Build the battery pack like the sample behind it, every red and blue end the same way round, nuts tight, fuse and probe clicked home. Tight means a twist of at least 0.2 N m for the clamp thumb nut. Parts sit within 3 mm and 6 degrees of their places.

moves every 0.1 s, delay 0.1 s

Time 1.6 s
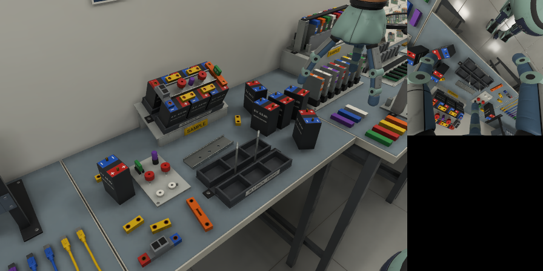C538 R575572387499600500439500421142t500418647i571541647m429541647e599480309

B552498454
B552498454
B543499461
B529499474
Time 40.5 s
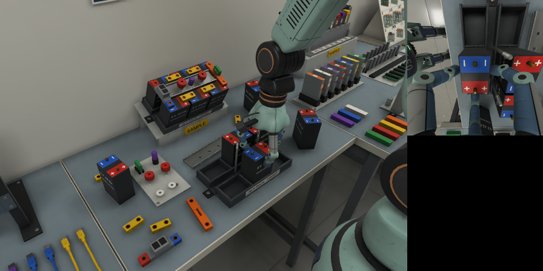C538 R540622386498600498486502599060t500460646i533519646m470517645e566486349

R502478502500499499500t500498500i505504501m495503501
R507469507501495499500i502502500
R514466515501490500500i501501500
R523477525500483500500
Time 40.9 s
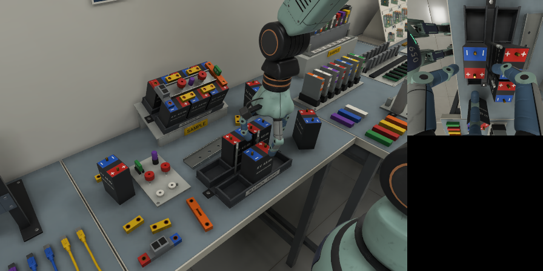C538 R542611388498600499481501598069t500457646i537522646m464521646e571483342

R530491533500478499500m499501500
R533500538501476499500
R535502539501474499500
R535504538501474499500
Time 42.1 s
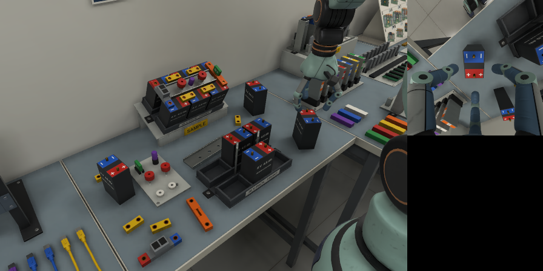C538 R579611426500600500411500545070t500457646i537522646m463522646e578489362

R500502500
hold
hold
R500507500
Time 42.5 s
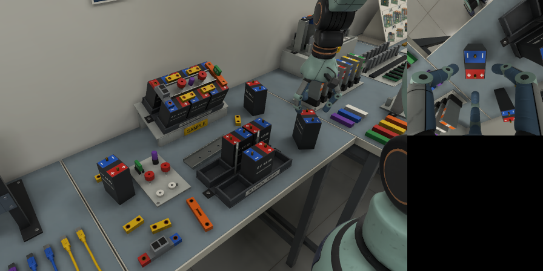C538 R579612427500600500411500545070t500457646i537522646m463522646e578490363

R499515500
R499520500
R500521500t500505500i495497500m505497500
R500518500t500511500i490494500m510494500
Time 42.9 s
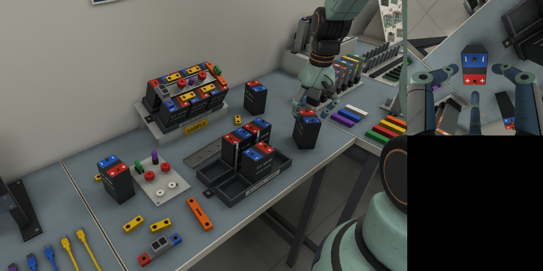C538 R579618427500600500411500545070t500457646i537522646m463522646e578491367

R500514500t500511500i490494500m510494500
R500508499t500501500i499499500m501499500
Rt500508497i489494496m511494496
Rt500523490i472483485m527484485
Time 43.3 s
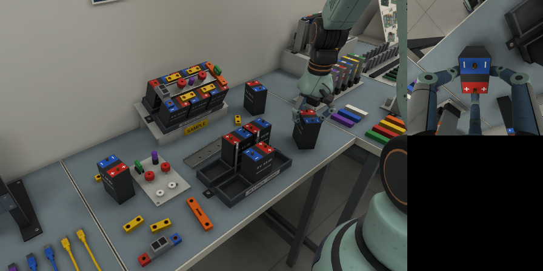C538 R579623426500600500411500545053t500464646i530518647m471517646e577494370

Rt500536482i458475471m541476471
Rt500537481i459474469m537479472
R500499500i461474470m536480473
Rt500535482
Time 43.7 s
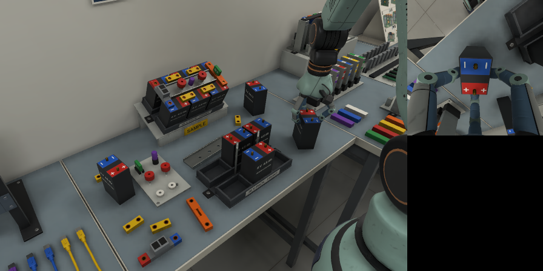C538 R579624426500600500411500545043t500468645i525518645m478512644e577494371

Ri462472470
hold
R500498500
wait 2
R500487499500501500500
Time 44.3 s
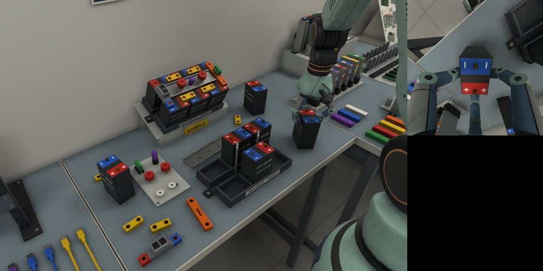C538 R579624427500600500411500545043t500468645i525518645m478513644e577494371

R498476496500503500500i463471470
R491471488500510500500
R483470478500519500500
R475478469500528500500
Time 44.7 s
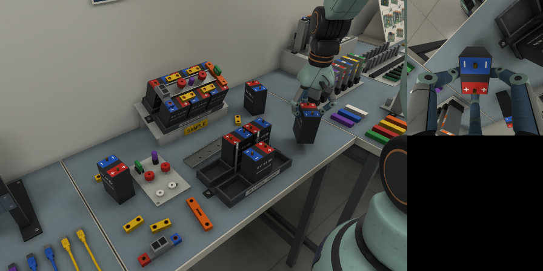C538 R576615423500600500416500554043t500468645i526517645m479513643e577490364

R470490463499534500500
R468497461499537500500
R468497461500537500500i462471470m534481475
R472497466500532501500
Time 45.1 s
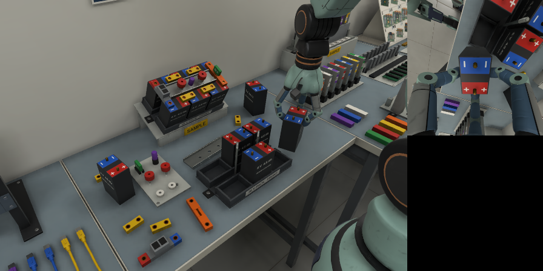C538 R563611408501600501453500588043t500468645i526517645m479513643e574485351

R478499473499526501500
R487505483499517501500
R493510493499508501500
R498507498
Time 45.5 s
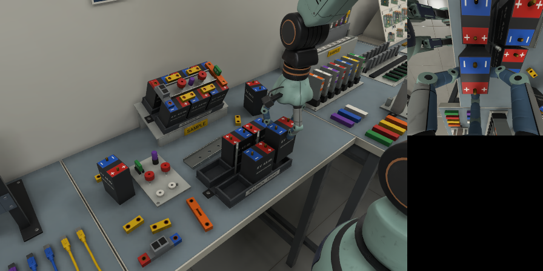C538 R555613398501600501484500599043t500468645i527517645m479513643e573483345

hold
R500498499i462470469
hold
hold
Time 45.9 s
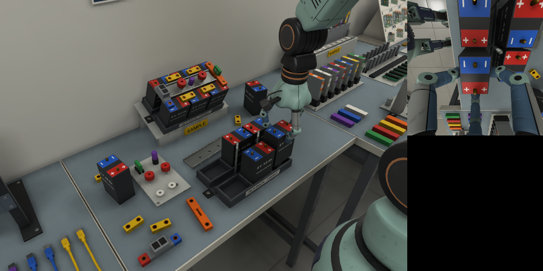C538 R554614398501600500485500599043t500467645i527516645m479513643e572484347

R500498500499500502500
R500500500498500503500
R500502500498500502500
R500503500
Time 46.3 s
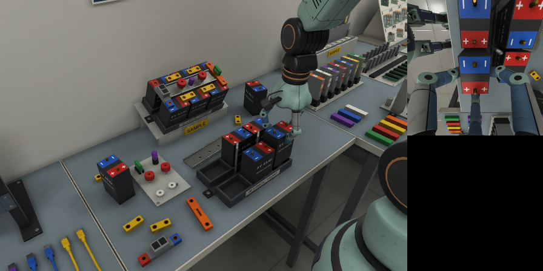C538 R554615398498600499485501599043t500467645i527516645m480513643e572484347

R500503500
R500503499
R500502499t500536481m532480476
R500503500
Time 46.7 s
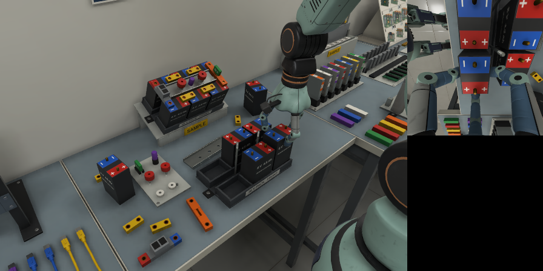C538 R554617398498600498485502599043t500467645i527516645m480513643e571485349

R500504500
R500503500
R500502500
R500503499
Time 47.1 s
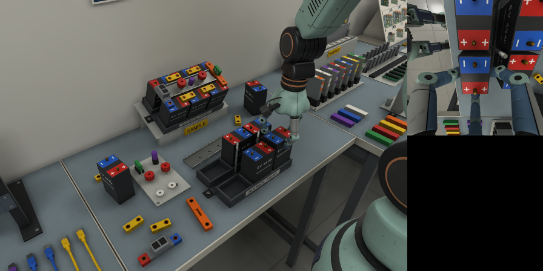C538 R554619398498600498485502599043t500467645i527516645m479513643e571486351

R500503499
R500503500
R500503500i461470468m531481477
R500503500
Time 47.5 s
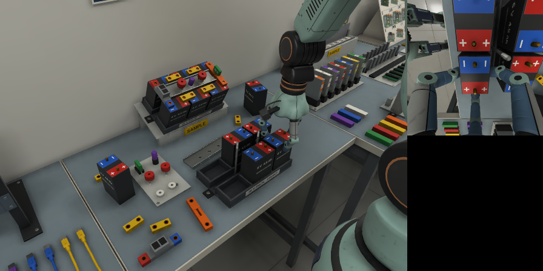C538 R554622398498600498485502599043t500467645i527516645m479513643e570486353

hold
R500499499
hold
R500499500
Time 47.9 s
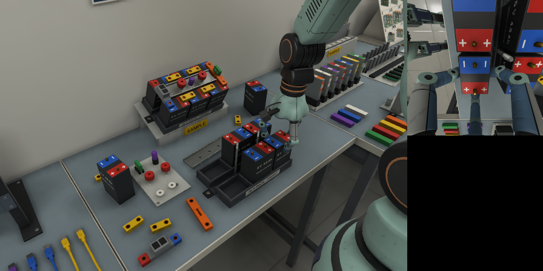C538 R554623398498600498485502599043t500468645i527516645m479513643e570487354

R500498500
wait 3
R500500500t500532484i464473473m527483482
Rt500514495i484487492m512492494
Rt500499500i500500501m500500501
Rt500498500i502501500m498501500
Rt500498500i502501500m498501500
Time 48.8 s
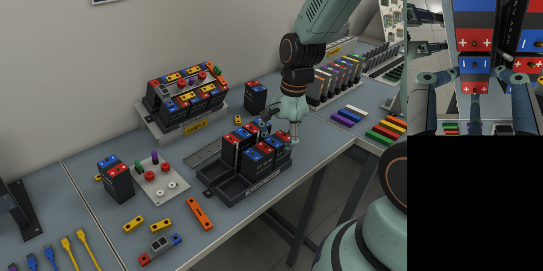C538 R554622398498600498485501599047t500465645i528517646m478513644e570487354

hold
Rt500498500i502501500m498502500
R500498499t500494501i506503501m491505502
R500495499t500494501m490505502
R500487500t500498501m491505502
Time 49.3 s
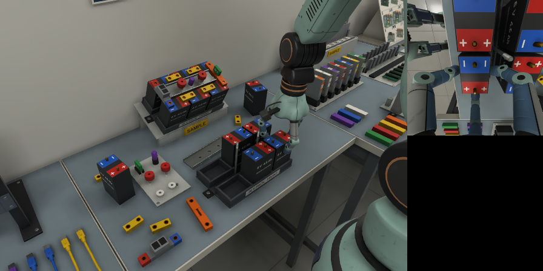C538 R554622398498600498485502599058t500460646i533519646m472517645e570487354

R500478500t500498500i504502500m493504501
R499470502t500499500
R499466506500502500500
R497474517500506500500
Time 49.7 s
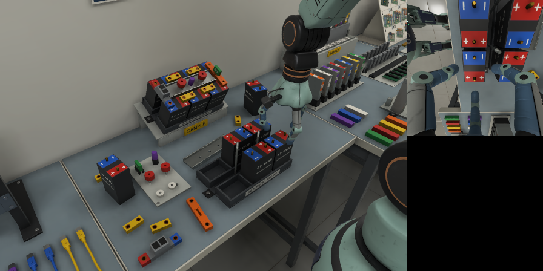C538 R554612399498600498485501599069t500458646i537521647m464521646e573484347

R495487530500509499500
R493496543500513499500
R492501550500516499500
R492503554500517499500
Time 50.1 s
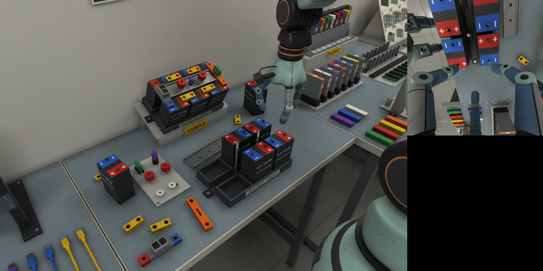C538 R552606413499600498501502600070t500457646i537522646m463521646e572485350

R492503554501517500500
R492503554501517500500
R492503553501517499500
R491503554501517499500
